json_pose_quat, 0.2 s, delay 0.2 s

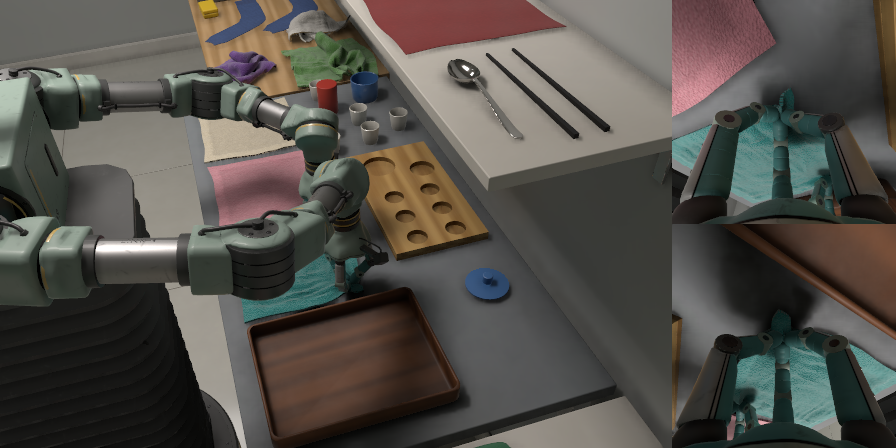R 568 -87 16, -1 0 -100, -100 0 1, 1, tips 0 -11 142, 9 5 142, -5 1 141. L 568 82 16, 0 0 -100, 100 0 0, 2, tips 0 5 143, 12 -8 142, -4 -7 141. Base. Camera 374 -932 899, 16 74 -65, 96 -26 -6
{"right": {"position": [0.568, -0.087, 0.016], "rotation": [0.001, 0.707, -0.707, -0.003], "gripper": 0.001, "thumb": [0.000, -0.011, 0.142], "index": [0.009, 0.005, 0.142], "middle": [-0.005, 0.001, 0.141]}, "left": {"position": [0.568, 0.082, 0.016], "rotation": [0.001, -0.705, -0.709, 0.000], "gripper": 0.002, "thumb": [0.000, 0.005, 0.143], "index": [0.012, -0.008, 0.142], "middle": [-0.004, -0.007, 0.141]}, "base": [0.000, 0.000, 0.000]}

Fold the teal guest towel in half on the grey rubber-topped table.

{"right": {"position": [0.558, -0.087, 0.034], "rotation": [0.002, 0.707, -0.708, -0.003], "gripper": 0.025, "thumb": [0.000, 0.011, 0.128], "index": [-0.020, -0.011, 0.117], "middle": [0.023, -0.013, 0.116]}, "left": {"position": [0.559, 0.083, 0.036], "gripper": 0.025, "thumb": [0.000, -0.019, 0.125], "index": [-0.017, 0.009, 0.118], "middle": [0.018, 0.010, 0.120]}}
